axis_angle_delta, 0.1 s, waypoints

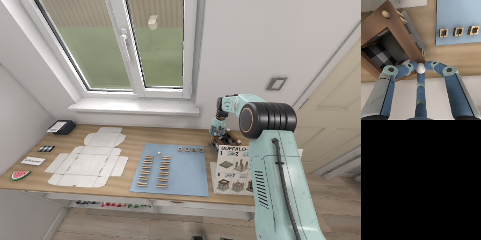R 614 6 146, 1 1 -100, 56 83 1, 17, tips 0 -17 147, 15 9 147, -14 8 146. Base. Camera 55 215 790, 73 5 -69, 6 -100 0

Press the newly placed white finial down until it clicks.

position: 0.0 0.0 0.1; gripper: 0.2; thumb: 0.0 0.7 -0.3; index: -0.9 -0.5 -0.5; middle: 0.7 -0.4 -0.4
base: 0.0 0.0 0.0
